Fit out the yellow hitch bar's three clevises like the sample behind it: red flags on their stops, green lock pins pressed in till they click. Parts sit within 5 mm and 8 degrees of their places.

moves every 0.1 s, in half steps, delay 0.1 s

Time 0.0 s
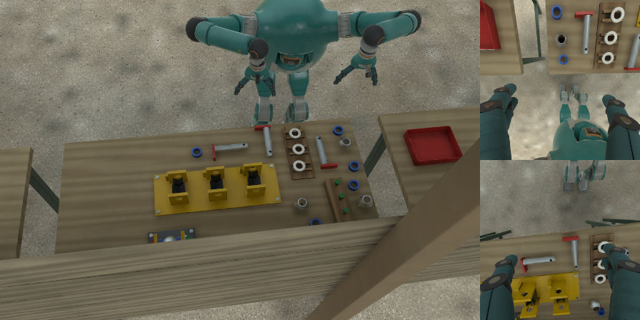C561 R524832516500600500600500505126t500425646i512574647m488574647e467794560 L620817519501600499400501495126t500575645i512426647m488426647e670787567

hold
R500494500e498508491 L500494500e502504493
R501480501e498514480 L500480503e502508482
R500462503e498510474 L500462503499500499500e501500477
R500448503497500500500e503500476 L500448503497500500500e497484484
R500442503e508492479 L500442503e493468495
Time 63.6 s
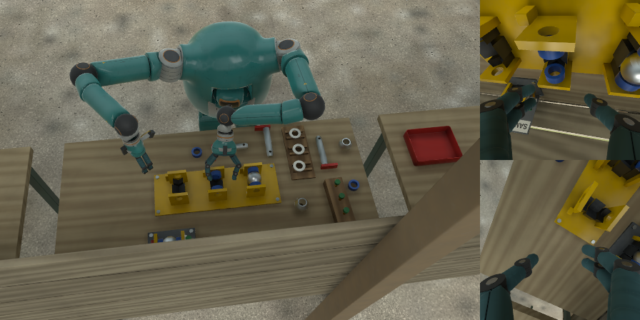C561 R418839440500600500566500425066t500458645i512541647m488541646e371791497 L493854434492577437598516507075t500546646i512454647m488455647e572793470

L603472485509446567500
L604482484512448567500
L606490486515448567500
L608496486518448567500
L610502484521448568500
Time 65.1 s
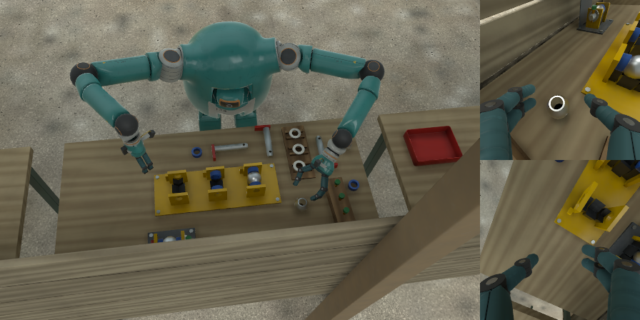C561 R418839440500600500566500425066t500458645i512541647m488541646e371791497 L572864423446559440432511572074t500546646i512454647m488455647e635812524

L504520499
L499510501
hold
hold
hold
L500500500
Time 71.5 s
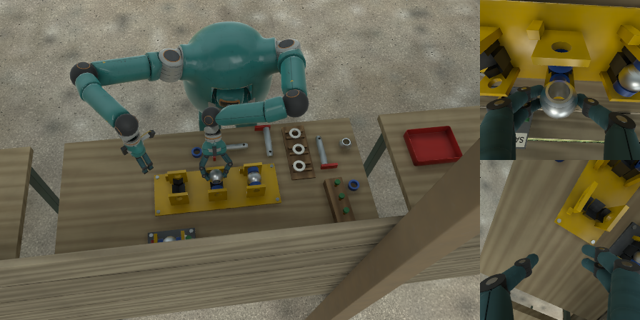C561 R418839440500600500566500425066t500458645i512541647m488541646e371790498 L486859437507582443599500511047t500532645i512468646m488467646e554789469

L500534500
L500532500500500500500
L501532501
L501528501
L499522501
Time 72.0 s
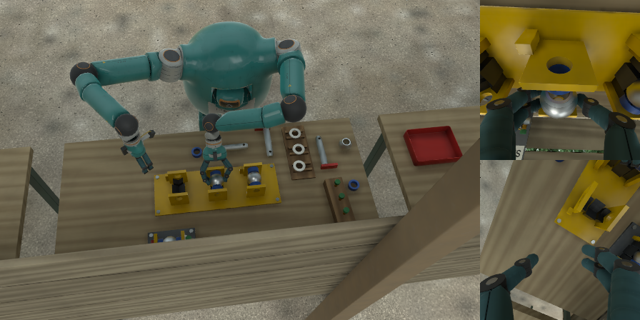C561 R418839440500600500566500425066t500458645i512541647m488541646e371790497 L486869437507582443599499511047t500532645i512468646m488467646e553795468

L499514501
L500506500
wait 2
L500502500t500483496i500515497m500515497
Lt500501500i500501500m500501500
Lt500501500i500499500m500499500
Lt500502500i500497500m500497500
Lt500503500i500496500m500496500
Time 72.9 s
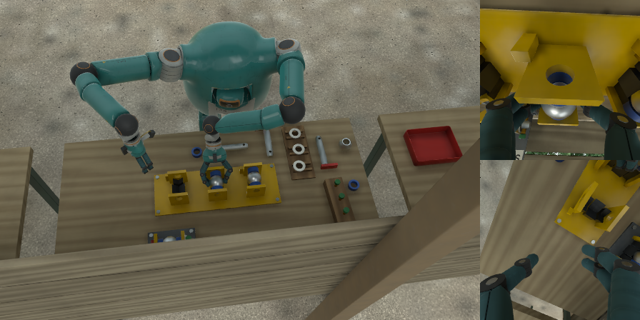C561 R418839440500600500566500425066t500458645i512541647m488541646e371790497 L486872437506582443599500511051t500534645i512467647m488466647e552797467

Lt500508500i500492500m500492500
Lt500512500i500490500m500490500
Lt500509500m500493500
hold
hold
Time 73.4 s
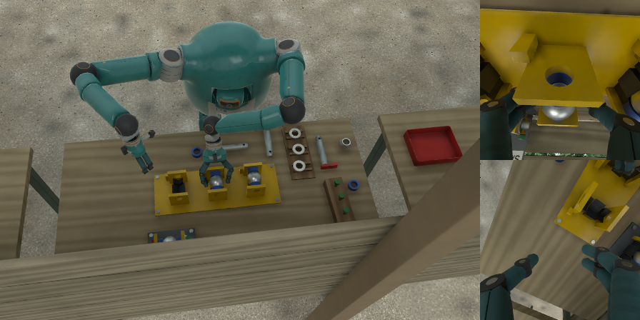C561 R418839440500600500566500425066t500458645i512541647m488541646e371791497 L486872437507582443599499511071t500544645i512457647m488456647e552797467

R508496506502500496500 L501492501
R519492515505502490500 L501480504
R539490535509502481500 L500460508
R560492554514502468500 L501442513500498503500
R572500565517502463500 L512426513501486510500
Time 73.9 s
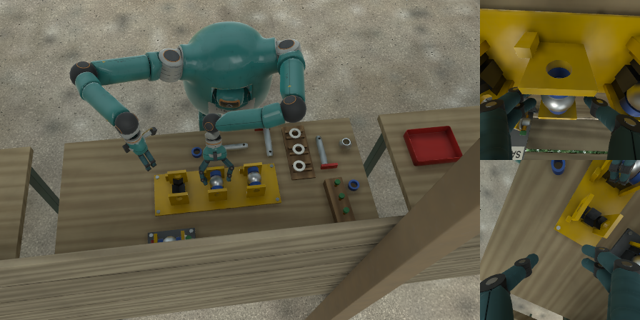C561 R422837444507600504565498424066t500458645i512541647m488541646e371790498 L486868438507582443599500511073t500546645i512455647m488455647e553794468

R576510566519502461500 L532424514505468520500
R577528565520502460500 L556426514508446533500
R575544565522504459500 L581432515510428544500
R566558559522504459500 L597442518510418547500
R560570554520502460500 L604450519510414547500
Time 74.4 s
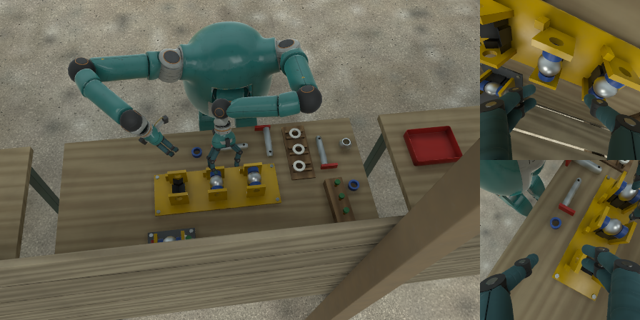C561 R443842462541589520561489422066t500458645i512541647m488541646e368792504 L497848442506586449586521546073t500546645i512455647m488455647e568785472

R550582544519502461500 L608460521510412544500
R541588536519502464500 L609468520513410542500e608494551
R530590530519502467500 L609474520514410539500e603492560
R520586519514502471500e506534468 L604478519512414535500
R511568512508502482500 L605482521511414530500
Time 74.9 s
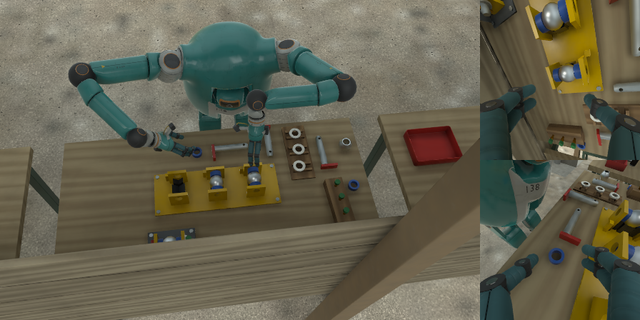C561 R456863473568565533555484418066t500458645i512541647m488541646e366798503 L526838448504593463513536592073t500546645i512455647m488455647e598784484

R504540504503500492500 L612484520513410529500
R501518501 L615494523514408528500
R500504500 L616490522514404525500
L616494522514404522500
L614498521515404519500
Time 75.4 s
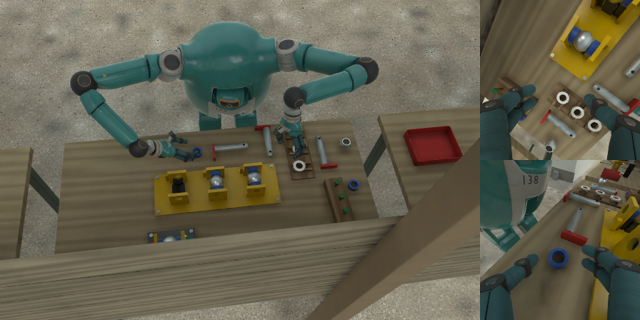C561 R458873475574557536553483417066t500458645i512541647m488541646e367803499 L556834454502597477432518571073t500546645i512455647m488455647e619785505

R500500500 L611502521515406516500
L607506520515410511500
L607510520515410508500
L609514520515408508500
L594516518512420505500
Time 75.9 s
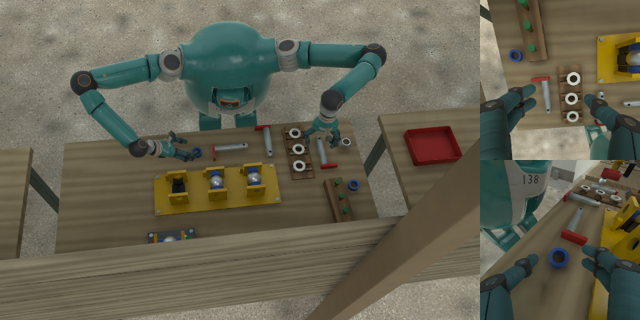C561 R458873475574557535553483417066t500458645i512541647m488541646e367803499 L586835460501600492400501494073t500546645i512455647m488455647e630788524

L569516513510440502500
L539510508506466500500
L515504502503486500500
R500500500
hold
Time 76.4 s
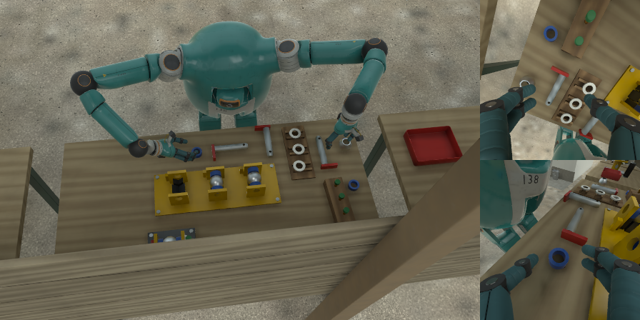C561 R458873475574557535553483417066t500458645i512541647m488541646e367803499 L602839463499600500414499449073t500546645i512455647m488455647e632790531

hold
R504506502
R510514505
R517524507
R522534510
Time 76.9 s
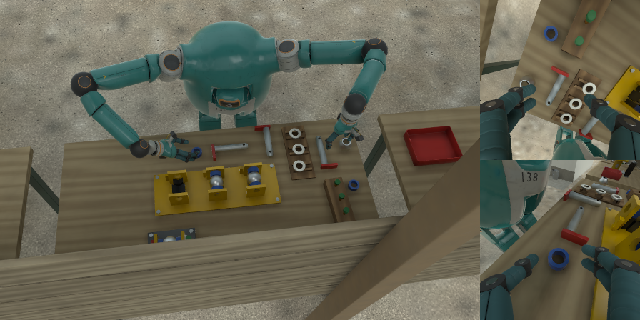C561 R459875475574557535553483417066t500458645i512541647m488541646e368803498 L602839463500600500414500449073t500546645i512455647m488455647e632790531

R522538510
R518532508
R511524503
R506516503
R504508502
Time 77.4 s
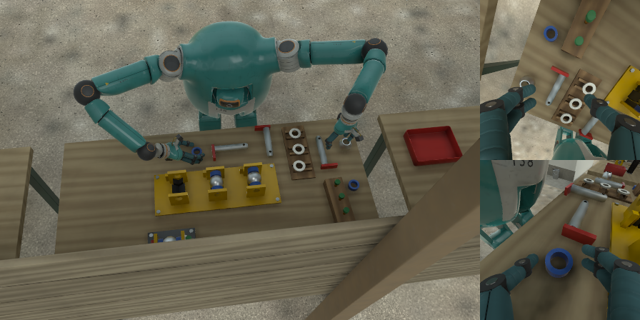C561 R464883477574557536553483417066t500458645i512541647m488541646e369809493 L601839463500600500414500449073t500546645i512455647m488455647e632790531

R501504501
hold
hold
Rt500501500m500498500
Rt500513501m500490501
Rm500490501
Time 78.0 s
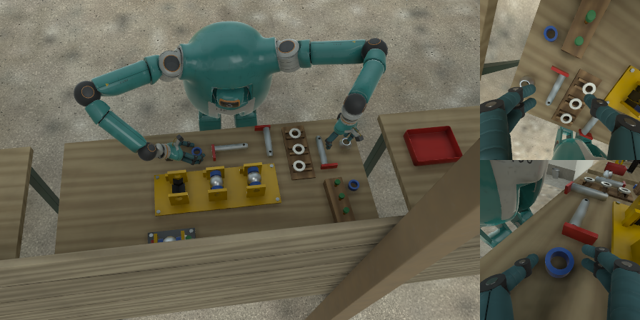C561 R464883477574557535553483417065t500459645i512541647m488540646e370809492 L601839463500600500414500449073t500546645i512455647m488455647e632790531

Rt500510500m500490500
Rm500489500
Rt500502499m500489499
Rt500502500m500490500
Rm500489499
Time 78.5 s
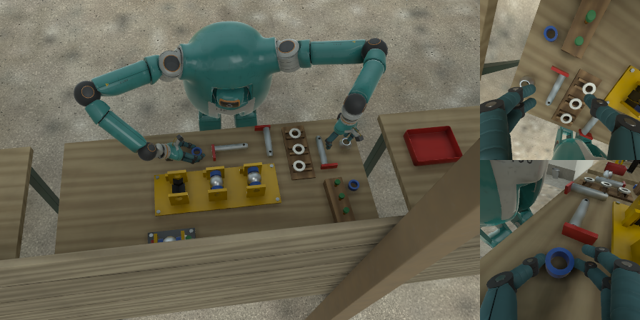C561 R464883477574557535553483417047t500470645i512541647m488526647e370809492 L601839463500600500414500449073t500546645i512455647m488455647e632790531

Rt500504500m500489499
Rt500506499m500488497
Rt500508498m500486496
Rt500511497m500485495
Rt500513497
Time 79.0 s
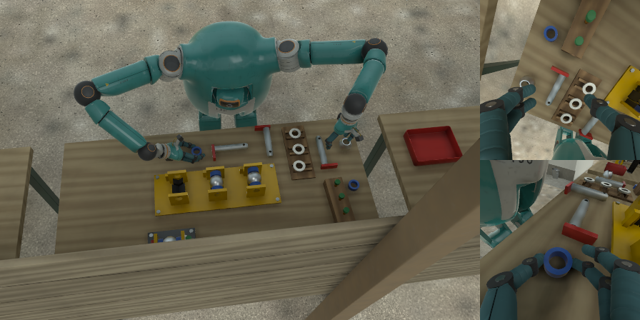C561 R464883477574557535553483417046t500469646i512541647m488523648e370809493 L601839463500600500414500449073t500546645i512455647m488455647e632790531

R500498500
R500490500
R501476499501502501500
R500456494511506512500
R498438489521512524500
R497428481535520539500e510458491
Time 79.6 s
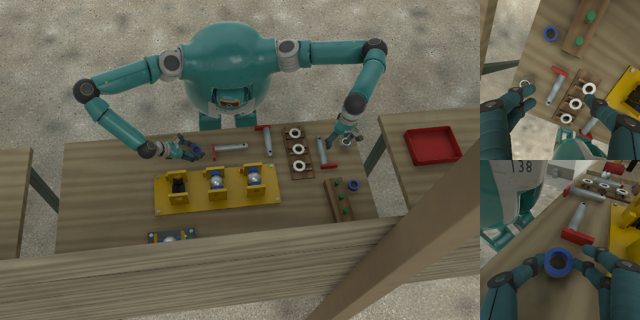C561 R464878477573559536552487416046t500470646i512541647m488524648e369806494 L601839463500600500414500449073t500546645i512455647m488455647e632790531

R496424474547528552500e521458476
R492426464551534562500e532462463 Le499498501
R488428457550538568500e539464457
R486434448546542572500e549468447
R485436438540546574500e557462446
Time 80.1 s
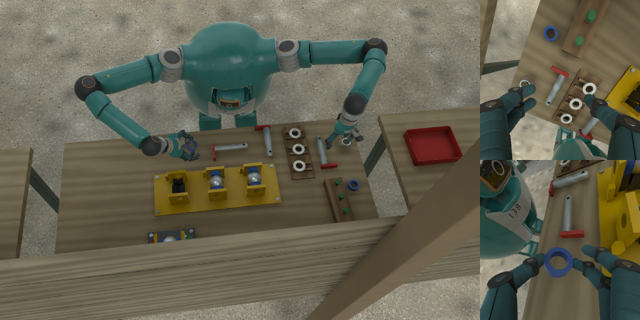C561 R461860470551573546521541411045t500470646i512541647m488524648e376796487 L601839463500600500414500449073t500546645i512455647m488455647e632790531

R481454428533550578500e568466441
R477464418528552582500e577468436
R476482417524554583500e585472436
R474498418517552582500e591478442
R477518424509552581500e590490448
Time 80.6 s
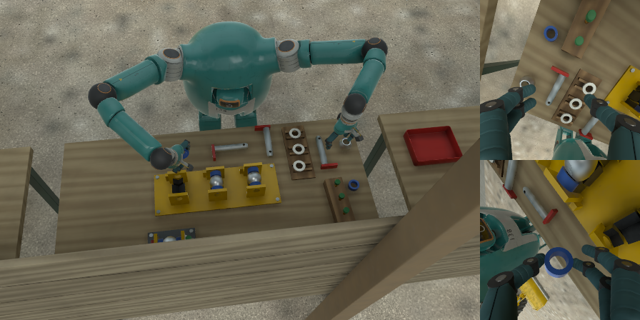C561 R455848450517582554447554435045t500470646i512541647m488524648e394787472 L601839463500600500414500449073t500546645i512455647m488455647e632790531

R478536431502550579500e595500450
R483548445497540568500
R488554463495530551500
R492548483497518530500
R496532493
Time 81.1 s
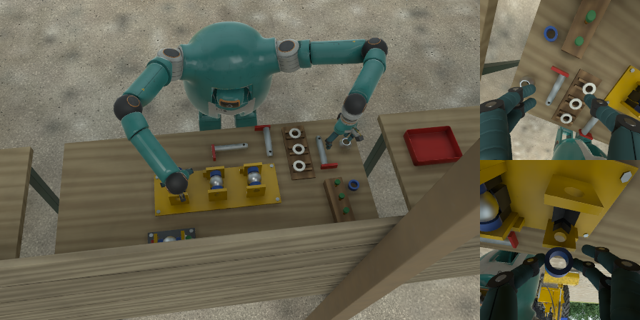C561 R450857434486582556406506467045t500470646i512541647m488524648e416788460 L602839463500600500414500449073t500546645i512455647m488455647e632790531

R499516499
R500508500500500500500
hold
hold
hold
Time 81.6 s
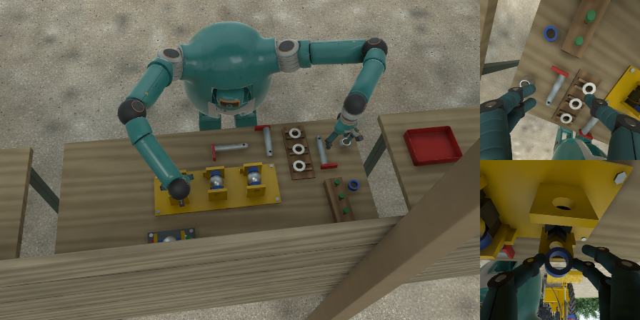C561 R449861433484581556404501471045t500470646i512541647m488524648e418791458 L601839463500600500414500449073t500546645i512455647m488455647e632790531

R501508504
R501518507503500500500
R500530508503502500500
R499538511504502499500
R499538511503502500500
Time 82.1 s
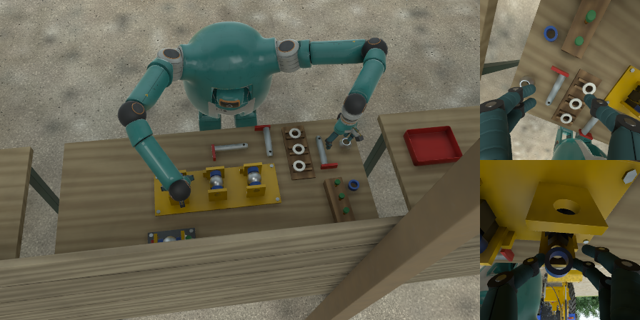C561 R449866435484580557404501471045t500470646i512541647m488524648e418792458 L602839463500600500414500449073t500546645i512455647m488455647e632790531

R500532508
R500522506
R500514503
hold
hold
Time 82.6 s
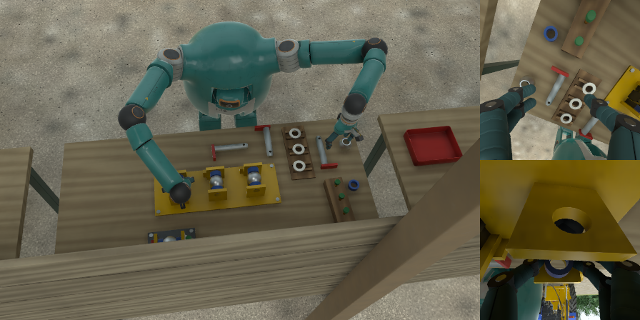C561 R449872436484580558404501472045t500470646i512541647m488524648e417796457 L601838463500600500414500449073t500546645i512455647m488455647e632790531

hold
R500502500t500501500m500497500
Rt500499500m500499500
Rt500498500i500502500m500501500
R500502500501502501500t500498500i500503500m500502500
Rt500497500i500505500m500503499
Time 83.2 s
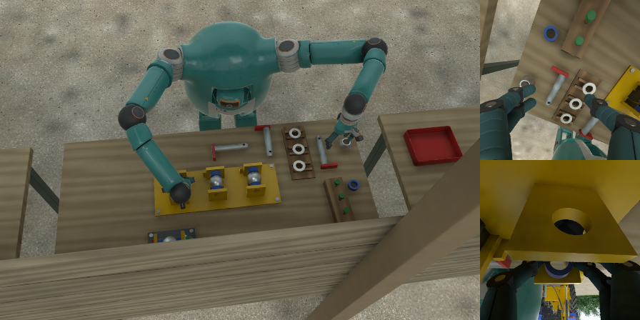C561 R449873436484580558404501472048t500468646i512542647m488526648e417796457 L601839463500600500414500449073t500546645i512455647m488455647e632790531

R500500500500500500500t500491500i500508500m500511499
Rt500490500i500507500m500515499
Ri500503500m500512499
Ri500498500 Lt500498500i500502500m500502500
R500490497i500495500 L504498499499488501500t500495500i500503500m500503500
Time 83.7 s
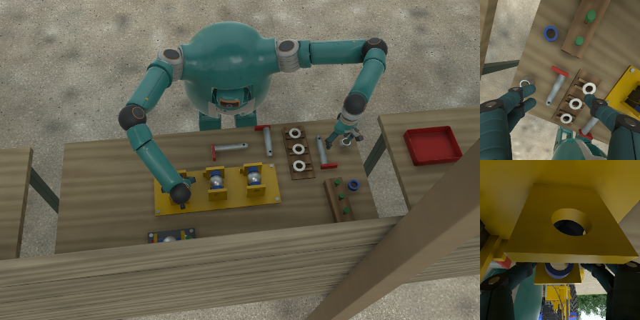C561 R449873436484580558404501472069t500459646i512549647m488540647e417797457 L601839463500600500414500449073t500546645i512455647m488455647e632790531

R502478493i500494500 L510496493498472504500t500499500i500501500m500501500
R503458489i500494500e508478503 L519494488498448510500t500494500i500504500m500504500
R504442486500496497500e508470506 L526494484498430515500t500484498i500512499m500512499
R501430486498482486500 L529496482498416518500t500498500i500501500m500501500
R495430491496466474500 L534500480500408521500t500504501i500499500m500499500
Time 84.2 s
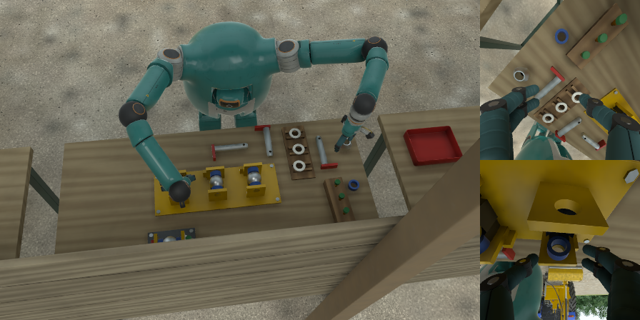C561 R450863434484580558405503470067t500458646i512542647m488541647e418792458 L606837460491600497443492418054t500534644i512463646m488463646e632790533

R486434499493448463500 L532502479503406524500
R478444506491434454500 L532506479506406524500i500498500m500498500
R473448509488426454500e436474539 L532510479510410526500
R466452510487422455500e434478543 L532512482511414527500
R463458509488422460500e437482546 L531516483514414528500
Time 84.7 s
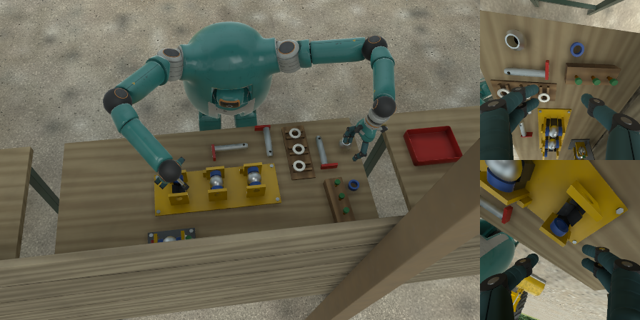C561 R444847434488590542441528424067t500458646i512541647m488541647e406785465 L614839454475596488526494404065t500542646i512460646m488460647e633792536

R460466512488424465500e441488545 L529518482518412529500
R455472513487422468500 L526524482522412534500
R450474513485418468500 L526524482524414535500
R447480513483416472500 L525526486525418534500
R444488516483414478500 L523526487528420534500
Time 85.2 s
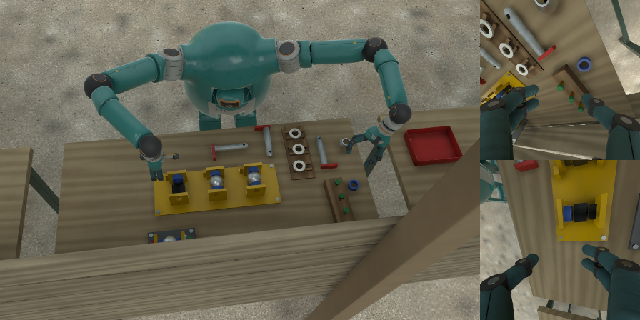C561 R433839437494597522517523404067t500458646i512541647m488541647e389783479 L621844449460589479584527453065t500542646i512459646m488460647e634793536

R444496516481414482500 L522530488531422537500
R445502514481414485500 L520532490533422540500e499504490
R454504512484428488500 L519534488538422542500
R467506508489448494500 L516534488539422543500
R483506505493470498500 L516538491542426543500
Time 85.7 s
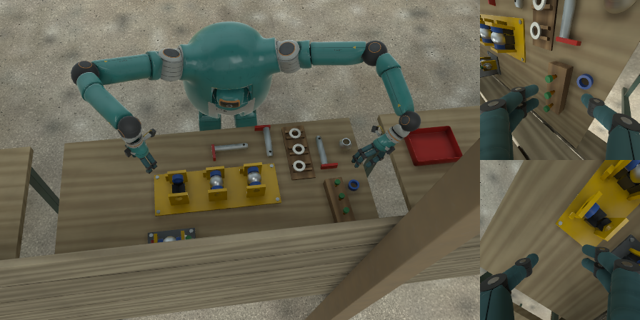C561 R419838440500600502579502438067t500458646i512541647m488541647e374787495 L626852446447580472574560529065t500542646i512459646m488459647e634795533

L515536492542432543500
R500500500500498500500 L513536494544434546500
L512538495547434546500
L512540495550436549500
L510540496553438549500
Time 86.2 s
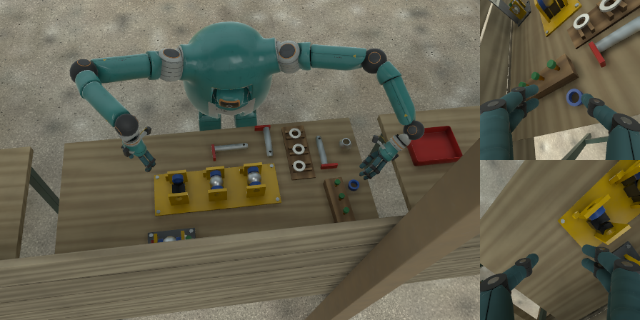C561 R418839440500600500584500445067t500458646i512541647m488541647e372788498 L629862444435568465511553584065t500542646i512459646m488459647e634800528

L507540496549448545500
L506538497538460536500
L503532500523474522500
L500524500511488512500
L500514500
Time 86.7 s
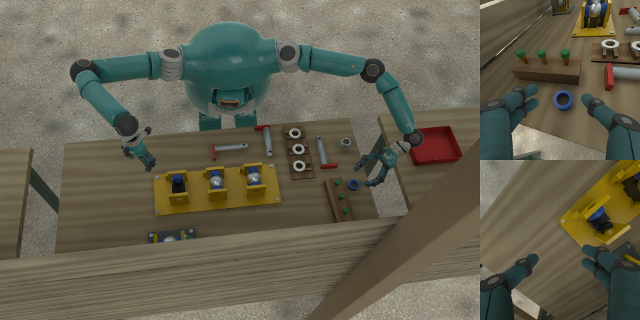C561 R418839440500600500584500445067t500458646i512541647m488541647e372788498 L631871443428557461465518592065t500542646i512459646m488459647e634808523

L500506500
hold
hold
hold
L494508497
L489520494
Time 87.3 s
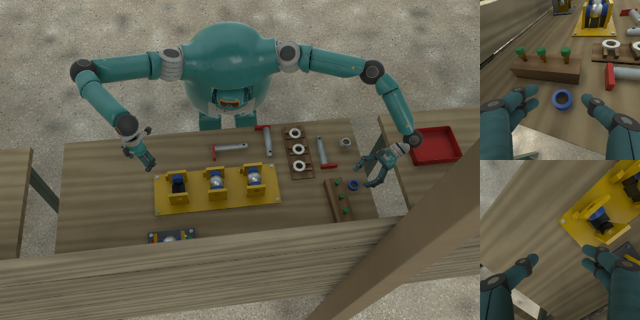C561 R418839440500600500584500445067t500458646i512541647m488541647e372788498 L631873443428557461464517592065t500542646i512459646m488459647e634809522

L483532491
L481538491
L482536489
L486528491
L490520495
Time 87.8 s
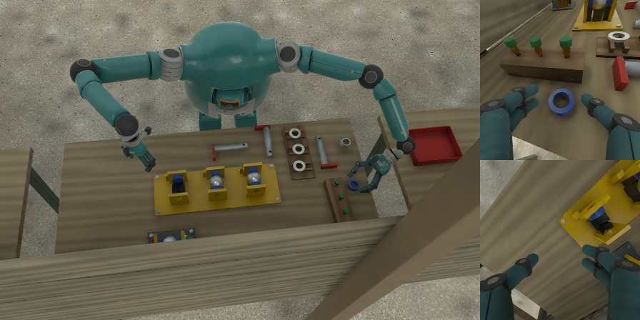C561 R418839440500600500584500445067t500458646i512541647m488541647e372788498 L626881440427557461465517592065t500542646i512459646m488459647e633812519

L494512497
L497506500
hold
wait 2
Lt500487499m500511500
Lt500487500m500511501
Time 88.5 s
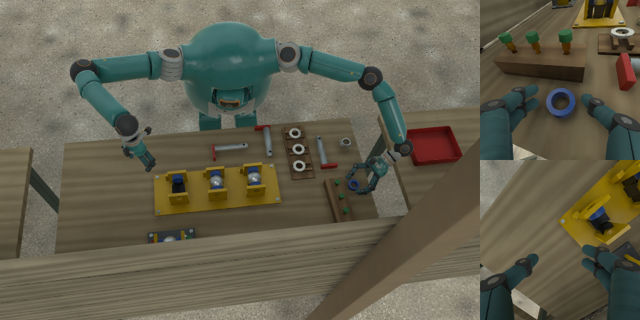C561 R418839440500600500584500445067t500458646i512541647m488541647e372788498 L625883440428557461465517592065t500542646i512459646m488459647e633814519

Lm500510501
Lt500496500m500510500
Lt500497499m500511499
Lm500510499
Lm500511498
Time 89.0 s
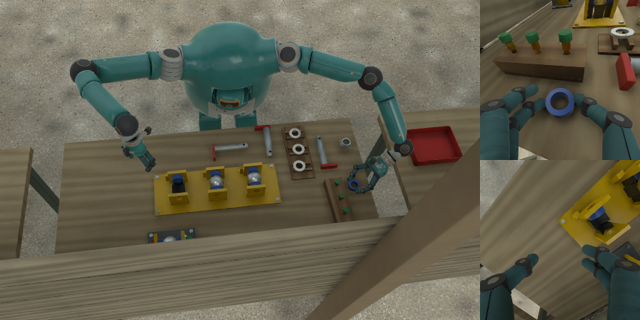C561 R418839440500600500584500445067t500458646i512541647m488541647e372788498 L625883440428557461465517592046t500530646i512459646m488473647e633814519

Lt500496499m500512498
Lt500494499
Lt500492499
Lt500490499
Lt500488499
L501498499
L501488499e497486500
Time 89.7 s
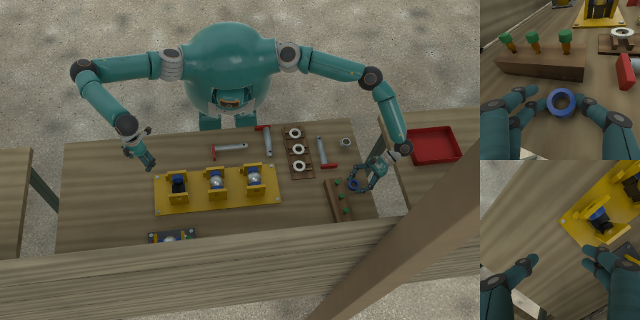C561 R418839440500600500584500445067t500458646i512541647m488541647e372788498 L625883440428557461465518592045t500530646i512459646m488475648e633814519

L499474499
L499446499
L500426500
L500428500
L499448501
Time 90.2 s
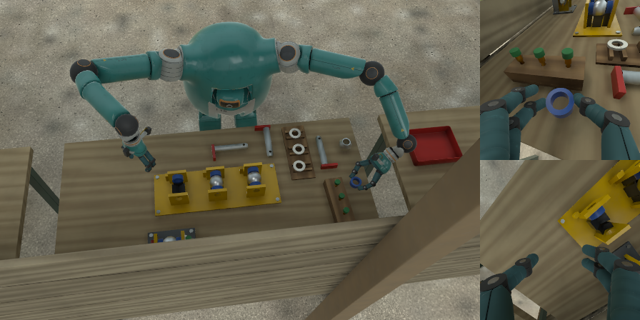C561 R418839440500600500584500445067t500458646i512541647m488541647e372788498 L625873440428557461464518592045t500528646i512459646m488473648e633807521

L500472500
L500490500
hold
hold
B498499500
B493494500
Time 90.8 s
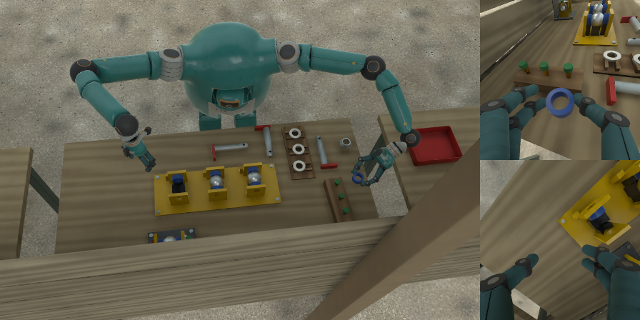C561 R418839440500600500584500445067t500458646i512541647m488541647e372788498 L625866440428557461465517592044t500528646i512459646m488473648e634804523

R499500501 B485487500
B477481499
B470475499
B465470499
B461467499
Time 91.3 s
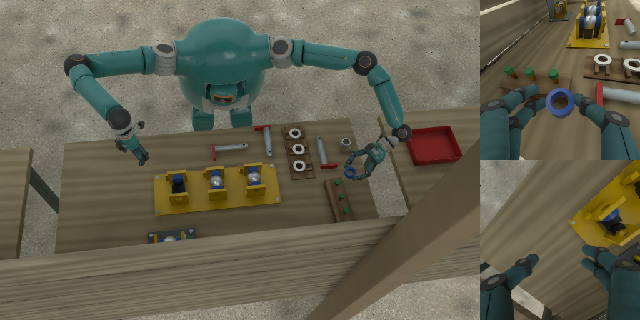C561 R409839448500600500584500445067t500458646i512541647m488541647e363788507 L617866447427557461465517592044t500528646i512459646m488473648e625804531

B459466499
B458465499
B459466499
B462468499
B467472499
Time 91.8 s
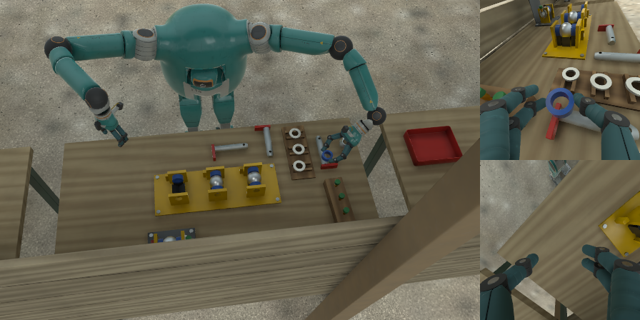C561 R388839468500600500583500445067t500458646i512541647m488541647e342788527 L595866467427557462465518592044t500528646i512459646m488473648e604804550

B472476500
B479482500
B486489500
B494495500
hold
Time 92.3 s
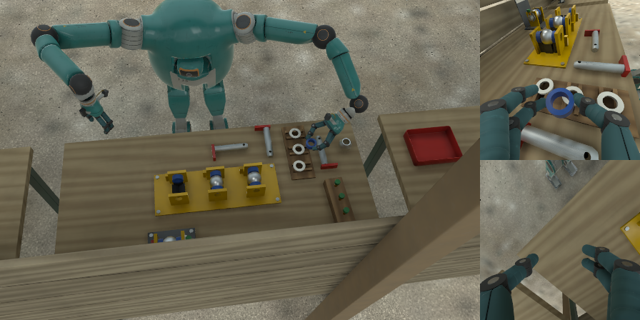C561 R374839481500600500583500445067t500458646i512541647m488541647e329788539 L582866479428557462465518592044t500528646i512459646m488473648e591804562

hold
hold
R499500501
hold
hold
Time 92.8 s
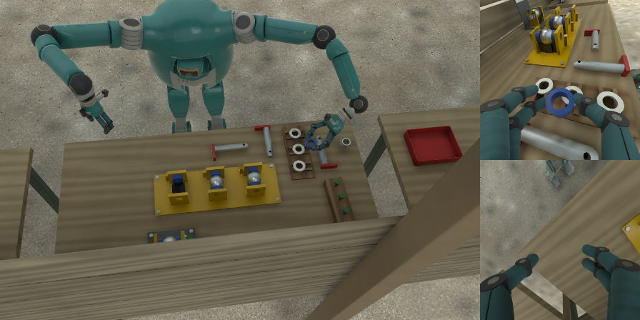C561 R374839481500600500583500445067t500458646i512541647m488541647e329788539 L582866479427557462465518592044t500528646i512459646m488473648e591804562

hold
L481486493493504493500
L457470485484510485500
L424454472473516473500
L399448462465520464500
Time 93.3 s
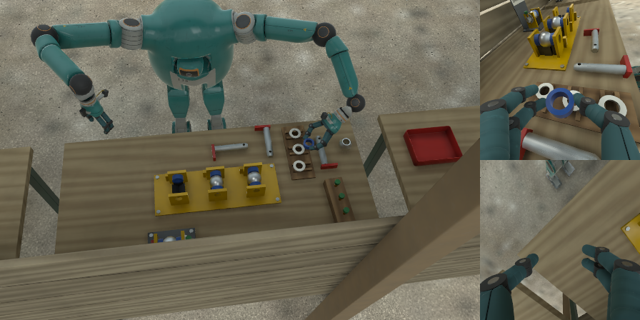C561 R374839481500600500583500445067t500458646i512541647m488541647e329788539 L578863478429559461469524592044t500528646i512459646m488473648e591802565

L379450456462524458500
L375460454464526457500
L372468454464528457500
L371474452465528456500e478474452
L371480452470530455500e467464433
